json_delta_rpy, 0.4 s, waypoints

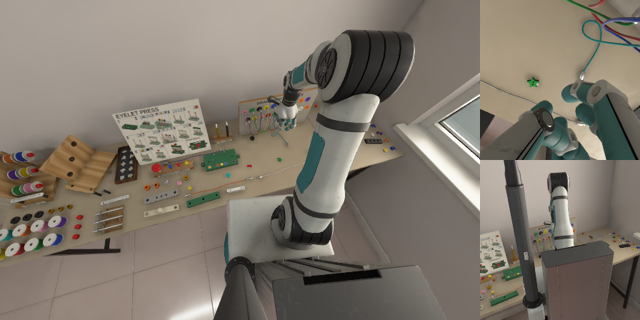R 551 -88 187, -4 -3 -100, -15 -99 4, 38, tips 0 28 100, 16 -5 146, 15 21 147, -16 22 147, -15 -5 147. Base. Camera 7 181 837, 48 -4 -88, -8 -100 0

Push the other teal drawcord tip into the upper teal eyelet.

{"arm": {"position": {"x": -1.3, "y": -58.0, "z": -40.3}, "rotation": {"roll": 6.9, "pitch": -4.1, "yaw": -25.7}, "thumb": {"thumb_x": 0.0, "thumb_y": -0.1, "thumb_z": 0.4}, "index": {"index_x": -0.1, "index_y": 0.0, "index_z": 0.0}, "middle": {"middle_x": 0.4, "middle_y": -0.1, "middle_z": 0.7}, "ring": {"ring_x": 0.3, "ring_y": 0.2, "ring_z": -0.7}, "little": {"little_x": 0.1, "little_y": 0.0, "little_z": 0.0}}, "base": {"forward": 0.0, "left": -0.1, "turn_left": 0.0}}
